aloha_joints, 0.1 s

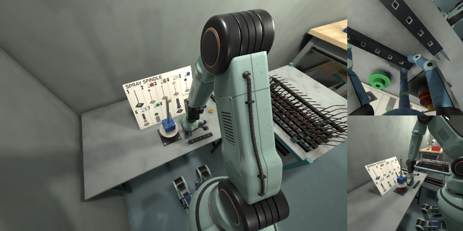R joints 8 29 130 7 11 -114, 327 -53 20, 0 0 -100, -16 99 0, 82, tips 0 -112 127, 17 5 149, -16 5 149. Torso joints 192. Base. Camera 42 181 728, 51 -23 -83, -41 -91 0
[0.140, 0.498, 2.268, 0.127, 0.193, -1.990, 0.58, 0.000, -0.112, 0.127, 0.017, 0.005, 0.149, -0.016, 0.005, 0.149, 0.192, 0.000, 0.000, 0.000]

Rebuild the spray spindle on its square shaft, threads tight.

[0.140, 0.499, 2.267, 0.126, 0.192, -1.989, 0.49, 0.000, -0.117, 0.122, 0.003, 0.003, 0.144, -0.003, 0.003, 0.144, 0.192, 0.000, 0.000, 0.000]
